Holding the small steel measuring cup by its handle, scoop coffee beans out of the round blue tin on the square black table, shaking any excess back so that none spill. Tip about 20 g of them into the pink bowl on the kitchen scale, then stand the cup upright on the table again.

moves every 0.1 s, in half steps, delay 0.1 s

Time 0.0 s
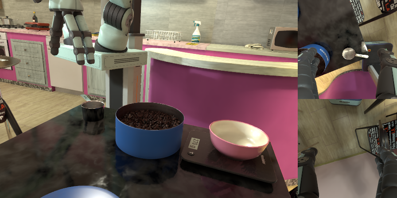C519 R330523436500600500574500433152t500408677i515590678m485590678e346429521 L441521404500600500426500567152t500592677i515409678m485409678e475402470

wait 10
L501500503500504500500t500496500i500504500m500504500
L500502504500508500500t500493500i500508500m500508500
L500504507500516500500t500490500i500510500m500510500
L501506510500522500500t500490500i500510500m500510500
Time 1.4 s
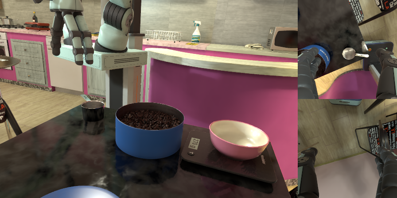C519 R330523436500600500574500433152t500408677i515590678m485590678e346429521 L441521405500600500428500570148t500587677i515416678m485416678e475402470

L502508513500530500500t500491500i500510500m500510500
L501510517500534500500t500492500i500510500m500510500
L501514522500534500500t500494500i500511500m500511500
L503516525500534500500t500494500i500511500m500511500
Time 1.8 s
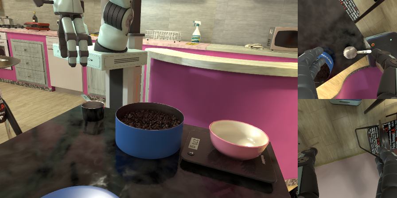C519 R330523436500600500574500433152t500408677i515590678m485590678e346429521 L441523408500600500446500584124t500575677i515428678m485428678e476402471

L504518528500534500500t500494500i500511500m500511500
L503520530500534500500t500493500i500511500m500511500
L502524532500534500500t500492500i500511500m500511500
L502526532500534500500t500492500i500511500m500511500
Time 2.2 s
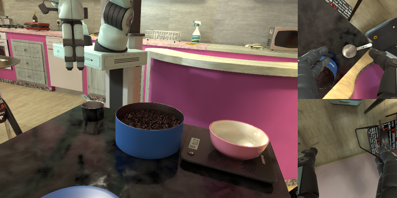C519 R330523436500600500574500433152t500408677i515590678m485590678e346429521 L442528413500600500469500595104t500567677i515442678m485442678e477401472

L502526532500534500500t500491499i500512498m500512498
L502526532500534500500t500491500i500512493m500512493
L504526533500534500500t500491500i500510490m500510490
L503528530500534500500t500491500i500504494m500504494
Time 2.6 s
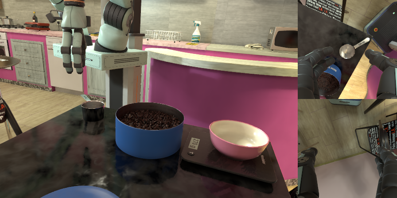C519 R330523436500600500574500433152t500408677i515590678m485590678e346429521 L442533420500600500494500600078t500557677i515457674m485457674e477401473

L502528527500534500500t500491497i500502495m500502495
L502530527502534501500t500490492
L502532527502534501500t500492495i500502499m500502499
L503532525500534500500t500490501i500507498m500507498
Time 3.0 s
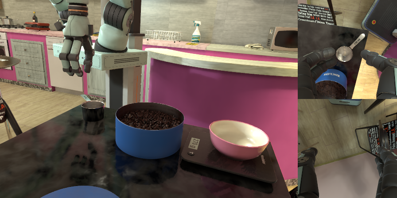C519 R330523436500600500574500433152t500408677i515590678m485590678e346429521 L443541427500600500522500598060t500544671i515461668m485461668e477402471

L503534523500534500500t500499497i500499500m500499500
L501534522500536500500t500497497i500501499m500501499
L501534517500534500500t500502495i500496501m500496501
L502534515500534500500t500501497
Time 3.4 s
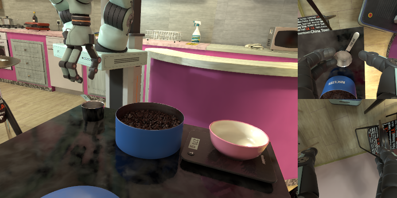C519 R330523436500600500574500433152t500408677i515590678m485590678e346429521 L443547431500600500544500590055t500540669i515462667m485462667e476403468

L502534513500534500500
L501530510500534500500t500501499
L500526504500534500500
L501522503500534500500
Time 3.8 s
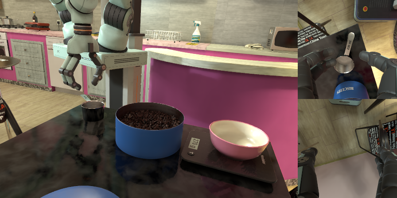C519 R330523436500600500574500433152t500408677i515590678m485590678e346429521 L443554433500600500565500576058t500541667i515460668m485460668e475406464

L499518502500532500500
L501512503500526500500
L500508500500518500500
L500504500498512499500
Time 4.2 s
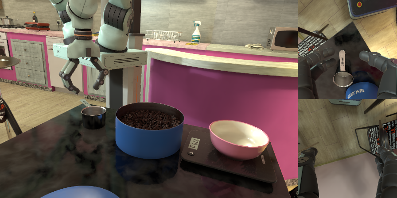C519 R330523436500600500574500433152t500408677i515590678m485590678e346429521 L443557434500600501579500561058t500541667i515460668m485460668e474409460

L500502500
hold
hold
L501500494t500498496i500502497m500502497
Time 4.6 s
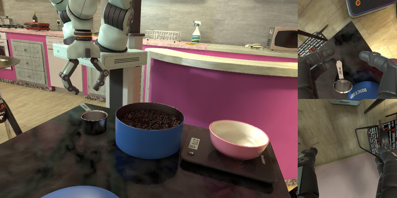C519 R330523436500600500574500433152t500408677i515590678m485590678e346429521 L443558433500600500582500558058t500541667i515460668m485460668e473409460

L504500486t500495492i500505492m500505492
L509500470t500492493i500508493m500508493
L512500456t500490495i500510495m500510495
L515502444i500504499m500504499
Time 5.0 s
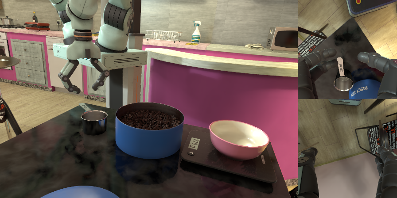C519 R330523436500600500574500433152t500408677i515590678m485590678e346429521 L445558428500600500582500558043t500533659i515468661m485468661e474410458

L517506433t500495500i500504500m500504500
L518512431500498500500t500501502i500501500m500501500
L518522436499496502500t500504503i500505499m500505499
L512534456t500498500i500503500m500503500
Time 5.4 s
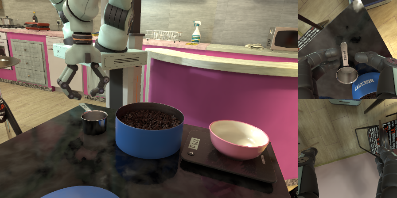C519 R330523436500600500574500433152t500408677i515590678m485590678e346429521 L448560415500600500581500559036t500530659i515471660m485471660e476414454

L506540478e501532468
L501534494
L501520498
L500508500
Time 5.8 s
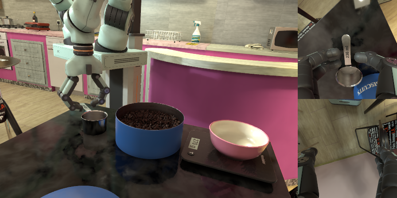C519 R330523436500600500574500433152t500408677i515590678m485590678e346429521 L450567411500600500581500559031t500528659i515474660m485474660e477421447

hold
hold
L501500494500498500500i500501500m500501500
L503500488t500500499i500502499m500502499
Lt500495497i500505498m500505498
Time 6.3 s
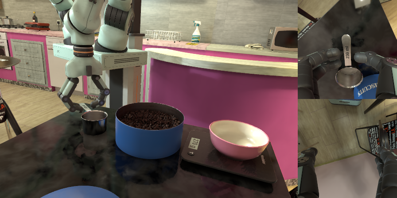C519 R330523436500600500574500433152t500408677i515590678m485590678e346429521 L450568410500600500580500560031t500527659i515474660m485474660e476421446

Lt500498500i500503500m500503500
Lt500496501i500504501m500504501
Li500504501m500504501
Lt500497500i500505500m500505500
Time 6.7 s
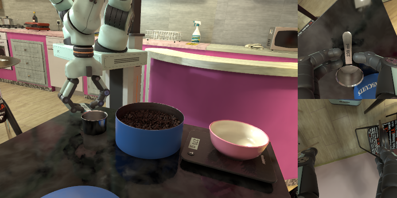C519 R330523436500600500574500433152t500408677i515590678m485590678e346429521 L450568409500600500580500560024t500524658i515478660m485478660e476422446

Lt500496500i500505500m500505500
Lt500496500i500505500m500505500
Lt500496500i500505500m500505500
Lt500496500i500505500m500505500
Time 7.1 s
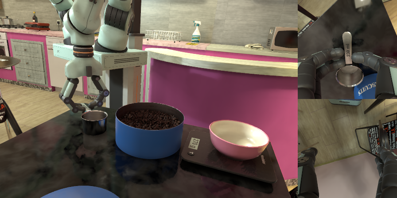C519 R330523436500600500574500433152t500408677i515590678m485590678e346429521 L450568409500600500580500560014t500520659i515484660m485484660e476422446

Lt500501500i500499500m500502500
Lt500498498i500502498m500502498
hold
Lt500496499i500504499m500503499
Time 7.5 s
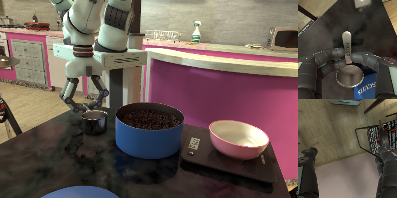C519 R330523436500600500574500433152t500408677i515590678m485590678e346429521 L450568409500600500580500560010t500519659i515486660m485487660e476422446

hold
Lt500497499
hold
hold
L501492498
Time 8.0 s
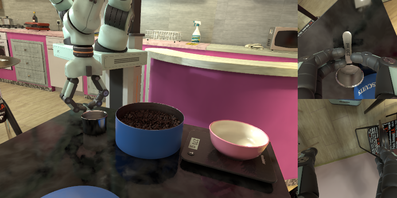C519 R330523436500600500574500433152t500408677i515590678m485590678e346429521 L450568409500600500580500560010t500519659i515486661m485487660e476422446

L501478498
L498458499500494500500
L497444498500488500500
L496444495502478501500
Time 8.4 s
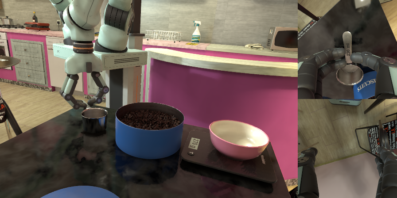C519 R331523436500600500574500433152t500408677i515590678m485590678e346429521 L450563409500600500579500561009t500518659i515487660m485487660e477419449

L496452491502468501500
L496462488502462504500
L496470488504462505500
L498474487503462507500
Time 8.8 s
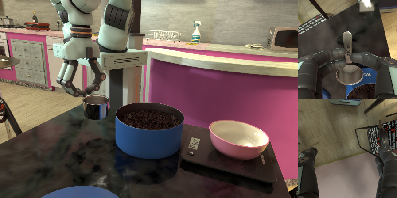C519 R330523436500600500574500433152t500408677i515590678m485590678e346429521 L449552407498600501562501579009t500518659i515487660m485487660e479413455

L498478487503462507500
L500480488502462508500
L499482486500464507500
L501482487500464507500
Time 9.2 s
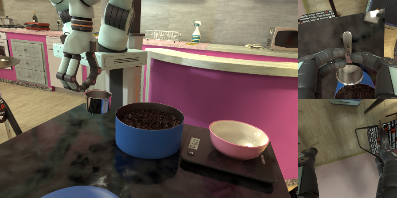C519 R330523436500600500574500433152t500408677i515590678m485590678e346429521 L449548405493600502540501591009t500518659i515487660m485487660e480412457

L503484488500464507500
L506484487499462509500
L506484487498462511500
L507484488498464511500
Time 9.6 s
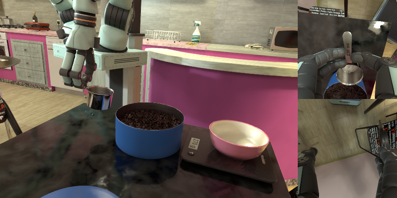C519 R330523436500600500574500433152t500408677i515590678m485590678e346429521 L449545402487599499514503599009t500518659i515487660m485487660e481411459

L507484488498464511500
L510484487498464511500
L510484487496464511500
L512486488496464511500
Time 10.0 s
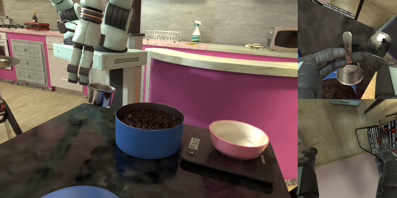C519 R330523436500600500574500433152t500408677i515590678m485590678e346429521 L450541399480598493487504599009t500518659i515487660m485487660e484409462

L513486489496464511500
L513486489494464510500
L513486489492464509500
L515486490492464509500
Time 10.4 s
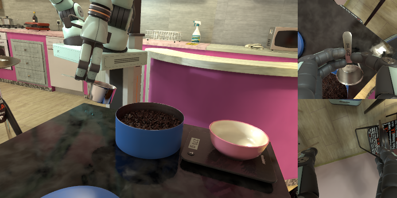C519 R331523436500600500574500433152t500408677i515590678m485590678e346429521 L453538396476596484460506592009t500518659i515487660m485487660e486407466

L517486491491464511500
L517486491491466511500
L519486493490466508500
L519486493491464506500
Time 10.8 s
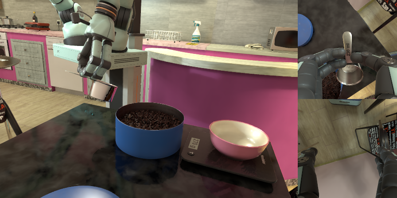C519 R331523436500600500574500433152t500408677i515590678m485590678e346429521 L456536394474592471437507578009t500518659i515487660m485487660e487405471

L519488493491464506500
L520488494489464507500
L522490495489464507500
L519490495490468505500
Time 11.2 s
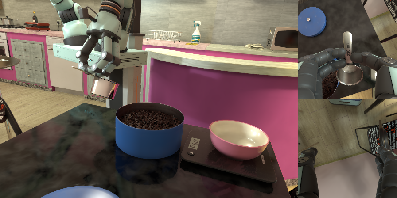C519 R330523436500600500574500433152t500408677i515590678m485590678e346429521 L461533392479589459419508558009t500518659i515487660m485487660e487402475

L516490496491472504500
L516492496492474502500
L518494497492472502500
L520492498492470502500
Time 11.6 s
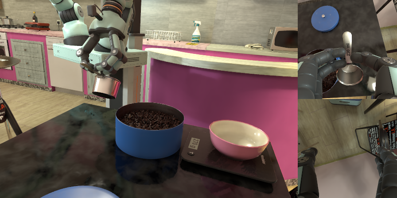C519 R330523436500600500574500433152t500408677i515590678m485590678e346429521 L465531390486585449408508538009t500518659i515487660m485487660e486401478

L523492497489468503500
L525492497487466502500
L526492499487464502500
L524490498488464500500
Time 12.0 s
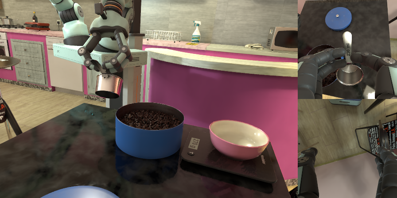C519 R331523436500600500574500433152t500408677i515590678m485590678e346429521 L470529389499580439401508512009t500518659i515487660m485487660e484400479

L524492498488464500500
L524492498488464500500
L526492499487464499500e480502486
L526492499488464497500
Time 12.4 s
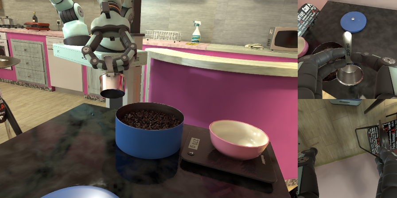C519 R330523436500600500574500433152t500408677i515590678m485590678e346429521 L475527389514575435401508488009t500518659i515487660m485487660e483400478

L523492500488464497500
L524494498488462497500
L524494498489464496500
L523494500490464494500
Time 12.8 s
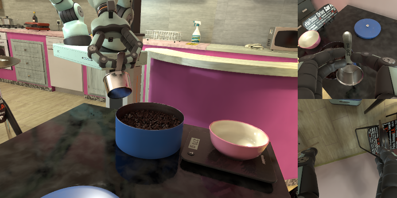C519 R331523436500600500574500433152t500408677i515590678m485590678e346429521 L482525389532569435408506461009t500518659i515487660m485487660e478401474

L516496500491476495500
hold
L500500500498498499500
hold
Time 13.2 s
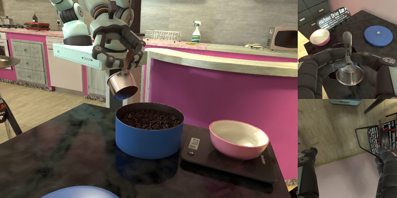C519 R330523436500600500574500433152t500408677i515590678m485590678e346429521 L485525389545564438416506446009t500518659i515487660m485487660e475402470

hold
hold
L511496502497486498500
L521494501491470495500
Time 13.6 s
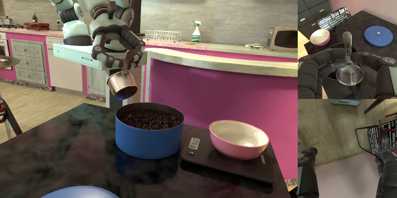C519 R330523436500600500574500433152t500408677i515590678m485590678e346429521 L485525389545564438416506446009t500518659i515487660m485487660e474402469

L522496499490464494500
L522496499491462492500
L524496498489462491500
L526496499490464489500
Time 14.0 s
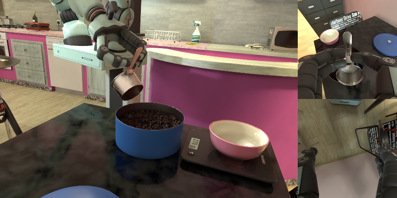C519 R330523436500600500574500433152t500408677i515590678m485590678e346429521 L490524389562558447432506427009t500518659i515487660m485487660e468405464

L524496498489466487500
L524496498489466487500
L525498497489466487500
L528500496490466482500
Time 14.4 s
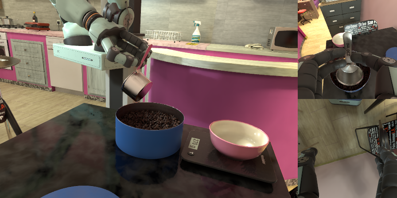C519 R331523436500600500574500433152t500408677i515590678m485590678e346429521 L496523389578548460453504412009t500518659i515487660m485487660e459411456

L531502495489468479500
L533504492488472477500
L539508489489480472500
L545514487491488469500
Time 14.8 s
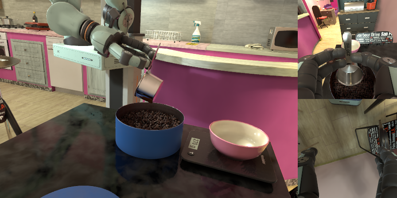C519 R330523436500600500574500433152t500408677i515590678m485590678e346429521 L503523389591534477475501403009t500518659i515487660m485487660e448421446

L545524487493496470500e464578451
L539534489494502475500
L526534492495504485500
L511524497
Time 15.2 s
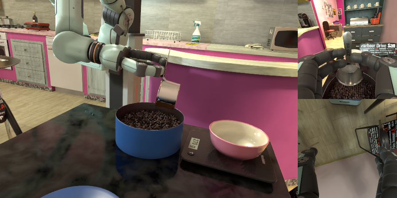C519 R330523436500600500574500433152t500408677i515590678m485590678e346429521 L512527386597513480480500402009t500518659i515487660m485487660e440437436

L502512501
hold
L500500500
hold
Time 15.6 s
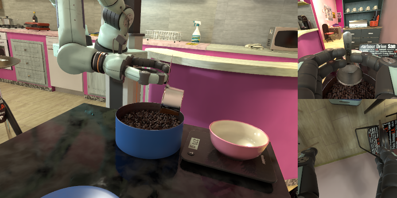C519 R330523436500600500574500433152t500408677i515590678m485590678e346429521 L513530385597511479479500402009t500518659i515487660m485487660e438441434

hold
L497508501499500497500
L496518500500500493500
L491532499498500487500
L487544502497500486500
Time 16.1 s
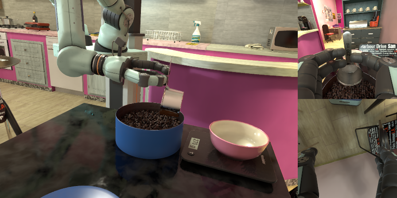C519 R331523436500600500574500433152t500408677i515590678m485590678e346429521 L513532385597508479479500402009t500518659i515487660m485487660e436444433

L485548502496500488500
L484544504498500492500t500496498i500503498e473562486
L479536504499500495500e482544491
L475530506
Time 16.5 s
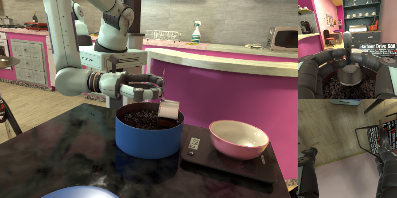C519 R330523436500600500574500433152t500408677i515590678m485590678e346429521 L509542386598499479479500402009t500518659i515487660m485487660e428461429

L470524507502500501500
L466518510501500505500
L462512510502500508500
L462508510503500511500
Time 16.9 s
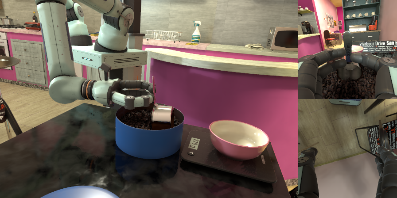C519 R330523436500600500574500433152t500408677i515590678m485590678e346429521 L503546387598500479479500402009t500519659i515487660m485488660e424462430

L463504508504500516500
L465500507505500522500t500495497i500505498m500502499
L478494505506500529500
L495490501507500535500t500495498i500506498m500502499
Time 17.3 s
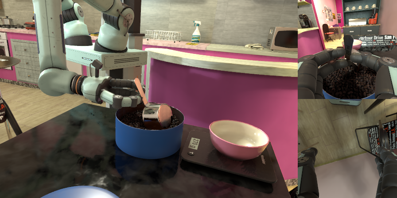C519 R330523436500600500574500433152t500408677i515590678m485590678e346429520 L496547389597511479479500402007t500517658i515487660m485489659e424456432

L510488499508500537500t500496499i500505498m500502499
L518486497510500538500t500496499m500503499e596414518
L525480494510500538500i500503499m500503499e607416525
L533474492508498537500t500496498i500504499m500504499
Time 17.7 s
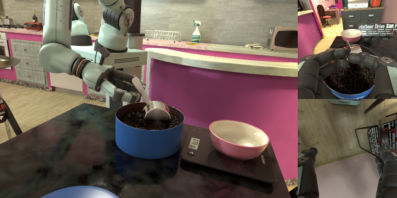C519 R330523436500600500574500433152t500408677i515590678m485590678e346429520 L497546389591536480479500402000t500513657i515492658m485492658e440439435

L536466494508498533500t500496498i500504499
L537458492507500527500t500495498i500505499m500503500
L538454490503502518500t500495498i500505498m500503500
L540458492501500510500t500494497i500506497m500503499
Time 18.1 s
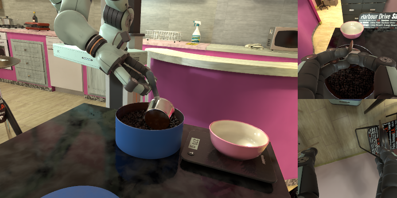C519 R331523436500600500574500433152t500408677i515590678m485590678e346429520 L504540387580558483479500402000t500511657i515492659m485495657e459424443

L539472493501500503500t500494497i500508496m500504499
L529486494499500497500t500494497
L497492501499500495500t500493496i500509495m500504498
L471494506499500495500t500492496i500510495m500504498
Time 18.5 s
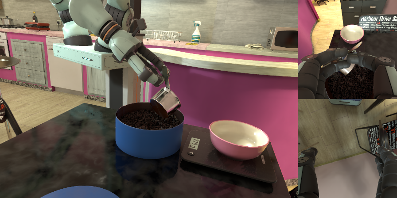C519 R331523436500600500574500433152t500408677i515590678m485590678e346429521 L511534385578561483479500402000t500510657i515492660m485497658e466419447

L493494500499500495500m500505497
L529494494499500495500t500491496i500511494
L515496498499500495500
L481494505499500495500t500490494i500513492m500506497
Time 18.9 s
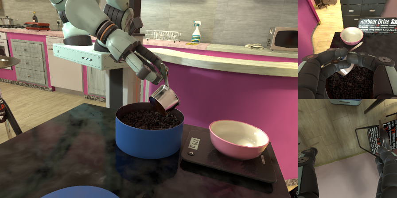C519 R331523436500600500574500433152t500408677i515590678m485590678e346429521 L512533385580557483479500402000t500509658i515492661m485498657e464419447

L492492502499500495500
L526494495499500495500
L517496499500500496500t500489493i500515491m500507496
L478496505500500496500
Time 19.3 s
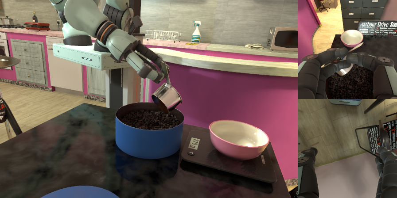C519 R330523437500600500574500433152t500408677i515590678m485590678e346429521 L512531385582554482479500402000t500509658i515492661m485498658e463420446

L476494504
L505498499t500488492i500515490m500508495
L519500495t500487491i500514491
hold
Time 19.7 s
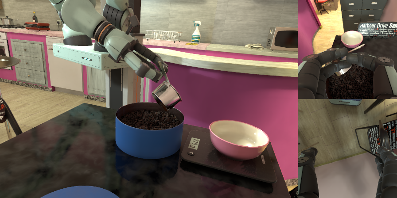C519 R330523437500600500574500433152t500408677i515590678m485590678e346429521 L510531386583553482479500402000t500509658i515493661m485499658e461420446

hold
L499498502
Le509500501
Lt500490494i500510494m500508496
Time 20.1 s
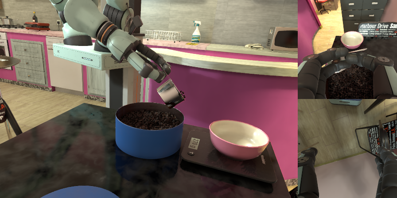C519 R330523436500600500574500433152t500408677i515590678m485590678e346429521 L512531385583553482479500402000t500506656i515497659m485498658e462420446

Lt500491495i500507495
Li500507495
Li500508495m500509496
Lt500490494i500508494m500510495
